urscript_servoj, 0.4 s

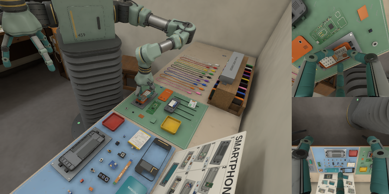R joints 106 49 -74 118 -120 140 110, 390 -229 314, 0 0 -100, 0 100 0, 142, tips 0 -82 147, 71 41 147, -71 41 147. L joints 82 42 -97 121 -132 99 -13, 410 176 41, 0 0 -100, 47 -88 0, 39, tips 0 28 147, 24 -14 147, -24 -14 146. Torso joints 346. Base. Camera 981 -130 584, -66 38 -65, 45 89 6
servoj([1.8569, 0.8468, -1.2898, 2.0531, -2.1022, 2.4509, 1.9281]) # right
rq_move(0) # right
set_thumb([0.000, -0.082, 0.147]) # right
set_index([0.071, 0.041, 0.147]) # right
set_middle([-0.071, 0.041, 0.147]) # right
servoj([1.4250, 0.7384, -1.6887, 2.1053, -2.3095, 1.7348, -0.2276]) # left
rq_move(184) # left
set_thumb([0.000, 0.028, 0.147]) # left
set_index([0.024, -0.014, 0.147]) # left
set_middle([-0.024, -0.014, 0.146]) # left
set_torso([0.346])
set_base([0.000, 0.000, 0.0000])

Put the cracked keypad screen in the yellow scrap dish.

servoj([1.4125, 0.7359, -1.6929, 2.0989, -2.3205, 1.7245, -0.2243]) # left
rq_move(183) # left
set_base([0.000, 0.000, -0.0003])
